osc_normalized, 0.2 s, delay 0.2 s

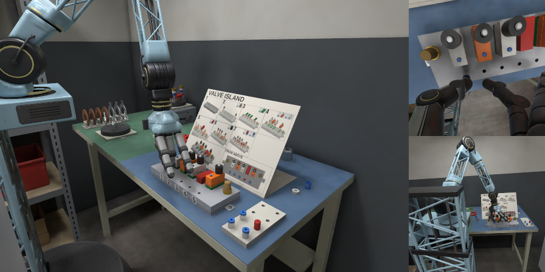R 391 -325 76, -1 -10 -100, -13 -99 10, 18, tips 0 -21 174, 30 121 161, 0 21 178, -30 122 159. Base. Camera 64 -1007 443, 54 77 -35, 82 -57 0

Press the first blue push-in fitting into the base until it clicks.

[0.001, -0.003, -0.004, 0.000, 0.000, 0.000, 0.70, 0.000, -0.009, 0.009, 0.000, 0.000, 0.000, 0.000, 0.000, 0.000, 0.000, 0.000, 0.000, 0.000, 0.000, 0.000]
